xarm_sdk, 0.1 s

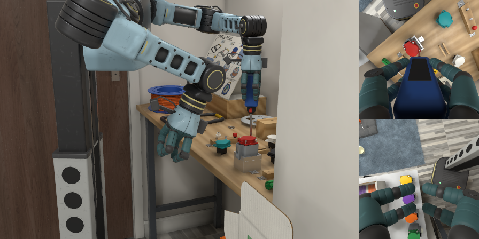R 202 -375 195, -43 -10 -90, -23 97 0, 9, tips 19 -13 109, 19 12 109, -19 13 109, -19 -13 109. L 443 91 247, 1 0 -100, 20 98 0, 32, tips 19 25 130, 19 -24 130, -19 -25 130, -19 26 131. Base. Camera 293 -1351 575, -6 96 -28, 100 6 -1
right.set_servo_cartesian([201.9, -375.4, 195.2, 180.0, -26.0, -166.7])
right.set_gripper_position(66)
right.move_thumb(18.6, -12.7, 108.6)
right.move_index(18.6, 12.1, 109.2)
right.move_middle(-18.6, 12.5, 108.8)
right.move_ring(-18.6, -12.7, 109.0)
left.set_servo_cartesian([442.7, 91.2, 246.7, 179.9, 0.4, 168.5])
left.set_gripper_position(247)
left.move_thumb(18.7, 24.7, 130.4)
left.move_index(18.6, -24.0, 130.2)
left.move_middle(-18.6, -25.1, 130.0)
left.move_ring(-18.6, 26.1, 130.8)
base.move(0.0, 0.0, 0.0)

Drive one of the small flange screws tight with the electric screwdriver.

right.set_servo_cartesian([202.1, -374.3, 195.6, 180.0, -26.0, -166.7])
right.move_thumb(18.6, -12.7, 108.5)
right.move_index(18.6, 12.6, 108.9)
right.move_middle(-18.6, 12.6, 108.7)
right.move_ring(-18.6, -12.7, 108.9)
left.set_servo_cartesian([442.1, 93.9, 243.4, 180.6, 0.6, 168.4])
left.set_gripper_position(133)
left.move_thumb(18.1, 2.1, 123.0)
left.move_index(21.6, 11.9, 112.2)
left.move_middle(-15.6, 13.0, 109.4)
left.move_ring(-15.6, -12.9, 110.9)
base.move(0.0, 0.1, 0.0)
